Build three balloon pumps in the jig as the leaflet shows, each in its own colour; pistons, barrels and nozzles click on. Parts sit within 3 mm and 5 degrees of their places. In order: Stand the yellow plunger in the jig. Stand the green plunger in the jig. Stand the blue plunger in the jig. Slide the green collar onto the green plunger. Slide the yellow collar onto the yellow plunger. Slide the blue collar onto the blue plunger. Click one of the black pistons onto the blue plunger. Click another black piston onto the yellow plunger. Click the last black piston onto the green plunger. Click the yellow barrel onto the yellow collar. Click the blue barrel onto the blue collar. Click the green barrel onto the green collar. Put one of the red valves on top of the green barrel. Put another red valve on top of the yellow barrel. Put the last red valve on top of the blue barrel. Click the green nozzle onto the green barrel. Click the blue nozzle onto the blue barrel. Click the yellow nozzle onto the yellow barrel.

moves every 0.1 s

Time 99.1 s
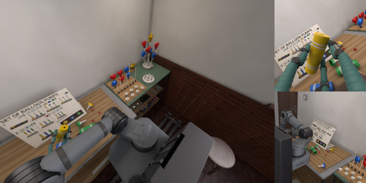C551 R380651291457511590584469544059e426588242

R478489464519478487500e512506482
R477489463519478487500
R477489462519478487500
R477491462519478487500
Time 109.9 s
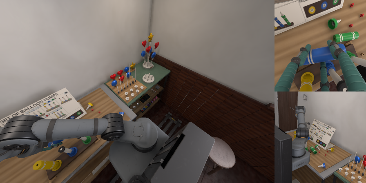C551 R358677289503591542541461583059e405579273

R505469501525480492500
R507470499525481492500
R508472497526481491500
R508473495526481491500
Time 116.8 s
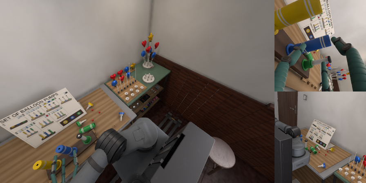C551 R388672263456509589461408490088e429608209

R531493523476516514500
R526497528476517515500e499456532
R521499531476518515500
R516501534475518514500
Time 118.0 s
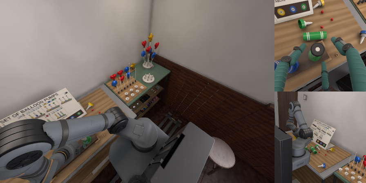C551 R400677292492582557549453573088e427563265

R494508505480524507500
R495507502480524506500
R494506502481525506500
R492506505483527505500
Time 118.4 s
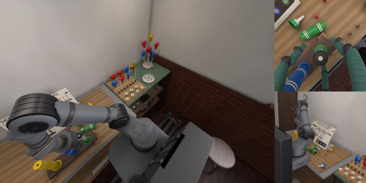C551 R398680293500595533579480559088e427560282

R488508511484528505500
R485511518485528505500
R488514530487528504500
R493516538489527503500
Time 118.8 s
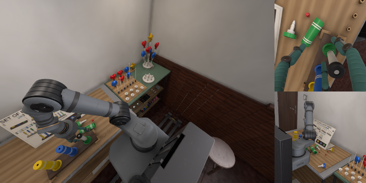C551 R392685302502599511597495522088e424562298

R499514536491522503500
R504510528493516502500
R505505515496508501500
R502501504
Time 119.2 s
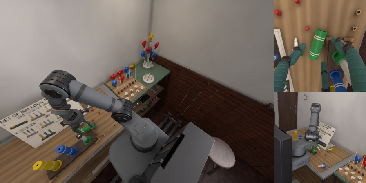C551 R392689314501600500600499497088e423565312

hold
R500500499501500500500
hold
hold
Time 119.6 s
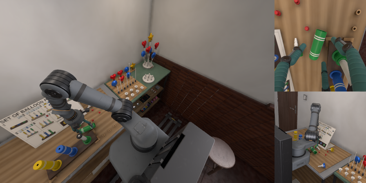C551 R393689314500600501600500497088e423565312

R500513499
R499526499
R499532500
R499531501
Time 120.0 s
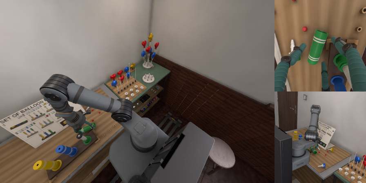C551 R393698314501600501600499497088e418571312

R500525500
R500516500
R500508500
hold
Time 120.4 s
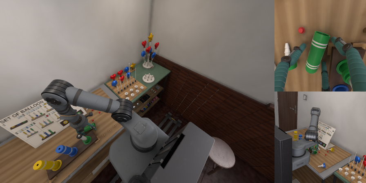C551 R392706314501600501600499497088e414577312

hold
hold
R500500500500500500460
R500500500500500500460
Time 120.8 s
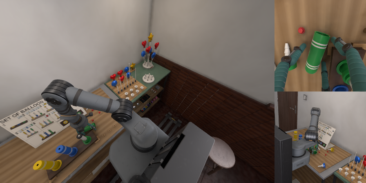C551 R392706314500600501600500497085e414577312

R500500500500500500460
R500500500500500500460
R498500500500500501460
R496500499500500501460
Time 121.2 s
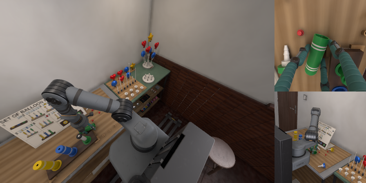C551 R394706314501600501600499497060e414577312

R493500498500500502460
R493500498500500502490
R493500498500500502490
R493500498499500502490
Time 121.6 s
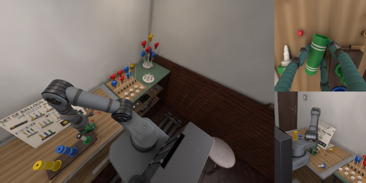C551 R394706314502600501600498498059e414577312

hold
hold
R493500498500501502500
hold
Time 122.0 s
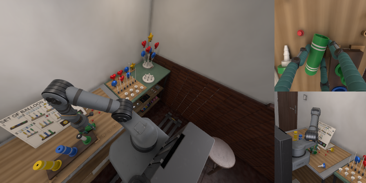C551 R394706314502600501600498497059e414577312

hold
hold
hold
R493486497
R493469497501502503500
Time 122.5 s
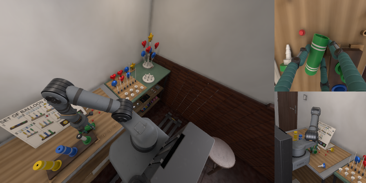C551 R393702314500600501600500497059e416575312

R494453494504507507500
R500446496508512510500
R499451496509515513500e542464483
R498460495508516514500e544477488
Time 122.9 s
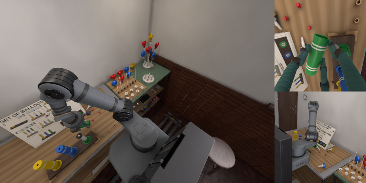C551 R392681312485598513596517480059e430558306

R498465494508516516500
R499465494508516518500
R500465493508516520500
R500466492508516523500
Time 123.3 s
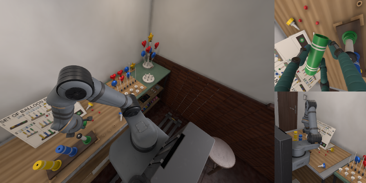C551 R392666309464588531581546463059e449553302

R500468490509517525500
R500473488509517526500
R499478485508516527500
R499483483508515527500
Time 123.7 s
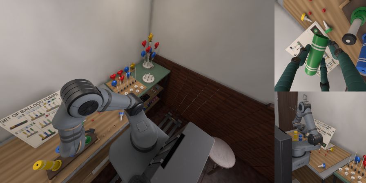C551 R392654304444565552546576454059e457556290

R501488482507514528500
R503491482507513528500
R504494482507513528500
R506498482507513528500
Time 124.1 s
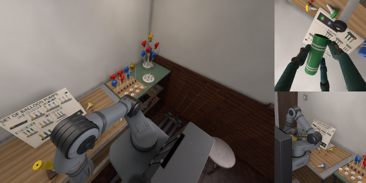C551 R393651296436532569501591458059e454570268

R507502483507512528500
R507506486506510525500
R507509489504508521500
R505507494502505512500
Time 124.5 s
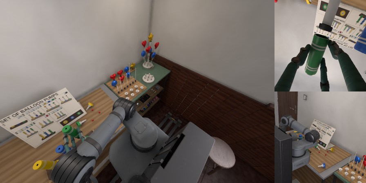C551 R396653290440504580463587468059e449592250

R502503498501501504500
hold
hold
R500506501
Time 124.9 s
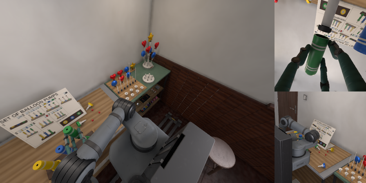C551 R396654290440503580462587468059e449595248

R499513501
R499515501
R500517500
R500524499
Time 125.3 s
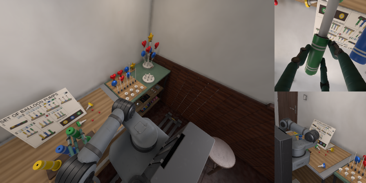C551 R396661290440503580462587469059e448601247

R500531499
R500536500
R500537500
R499531500
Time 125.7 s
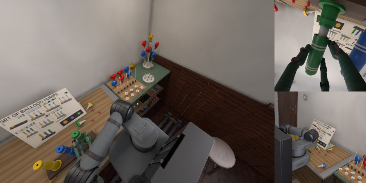C551 R396676290440502580462587469059e446615244

R499523500
R500518500
R500515500
R500515500
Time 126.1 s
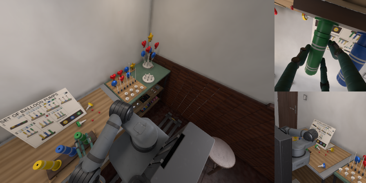C551 R395683290440502580461587469059e445623243

R499516501
R498515501
R498501501500500500500
hold
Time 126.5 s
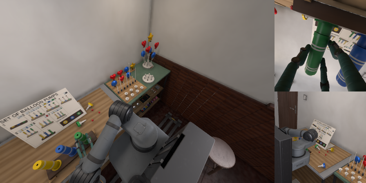C551 R396683290440500580461587470059e445625242

hold
hold
hold
hold
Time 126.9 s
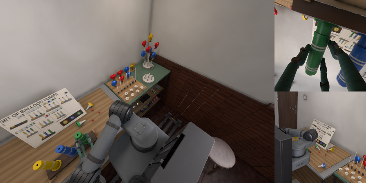C551 R396683290440500580460587470059e445625242

R499498500499500498500
R499495500499499497500
R499495500
R500498500500500500500
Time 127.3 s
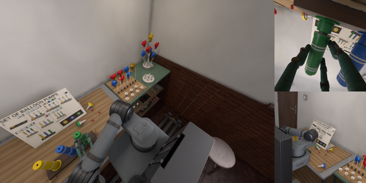C551 R395682290439503580463587469059e446621243

hold
R500500500
hold
R500501500
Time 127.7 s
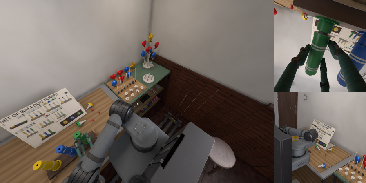C551 R395682290440503580463587469059e446621243

R500507500
R500512500
R500514500
R499517500
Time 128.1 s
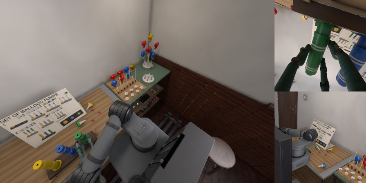C551 R395684290440499580460587470059e444625243

R498501501500500500500
R497500501
R499501501
hold
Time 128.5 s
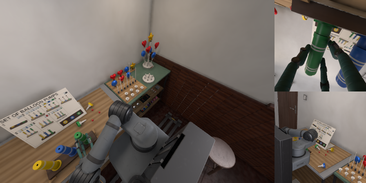C551 R395683290440500580460587470059e445625242

hold
R499500500
R499497500499500498500
R500494500499500498500
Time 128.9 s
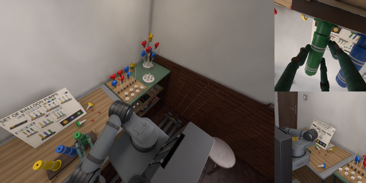C551 R395683290440502580462587469059e446624242

R501495501499500499500
hold
hold
hold
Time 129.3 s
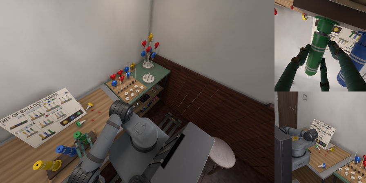C551 R396682290440502580462587469059e446622243

R500503499
R500505500500500500523
R499504500
hold
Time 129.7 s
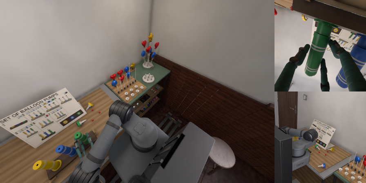C551 R395683290440502580462587469069e445623243

hold
hold
hold
R501499499
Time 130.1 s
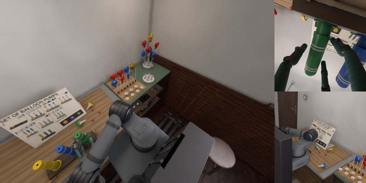C551 R395683290440502580462587469082e445623243

R507493492
R514486484500500499460
R523484480498502498460
R530485484495505497460
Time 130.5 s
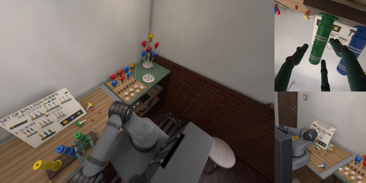C551 R403678284441506581464587467071e450617239

R536492497491511494460
R538499511486515490463
R530504525482517487500
R518506536479517485500
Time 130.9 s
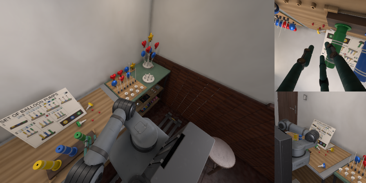C551 R416677290462532587469584455036e454601245

R505508545478515484500
R496509549476511484500
R490510549475506484500
R487510549474500484500
